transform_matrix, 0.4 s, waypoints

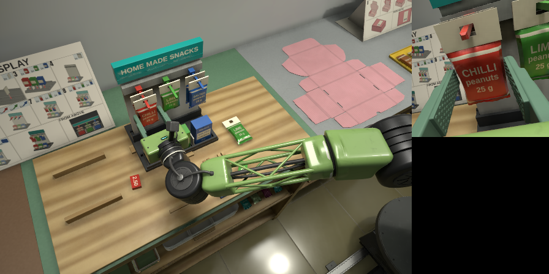R 1296 113 215, 67 -74 -1, -74 -67 1, 59. Base. Camera 1066 561 806, 8 -57 -82, -98 -21 5
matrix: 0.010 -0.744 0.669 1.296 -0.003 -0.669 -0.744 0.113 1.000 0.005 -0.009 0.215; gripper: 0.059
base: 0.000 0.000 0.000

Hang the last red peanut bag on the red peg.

matrix: 0.011 -0.744 0.668 1.296 -0.003 -0.668 -0.744 0.112 1.000 0.006 -0.010 0.214; gripper: 0.074
